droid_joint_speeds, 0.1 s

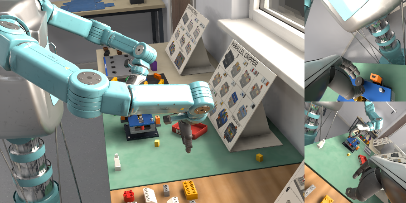R joints 71 48 -74 59 115 -75 -87, 524 -319 133, 0 0 -100, 2 100 0, 18, tips 15 24 124, 15 70 126, 6 43 74. L joints 63 23 -77 84 99 -74 -77, 387 33 92, -3 -3 -100, 62 78 -4, 30, tips 15 -25 124, 24 -69 125, 7 -70 125. Torso joints 333. Base. Camera 305 -1354 773, 11 90 -42, 99 -15 -6

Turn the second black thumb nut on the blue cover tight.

[0.00, 0.00, 0.00, 0.01, 0.00, 0.00, 0.00, 0.81, 0.000, 0.000, 0.000, 0.000, 0.000, 0.000, 0.000, 0.000, 0.000, -0.24, 0.60, -0.07, 1.02, -1.13, 1.20, 2.33, 0.69, 0.000, 0.000, 0.000, 0.000, 0.000, 0.000, 0.000, 0.000, 0.000, 0.001, 0.000, 0.000, 0.00]
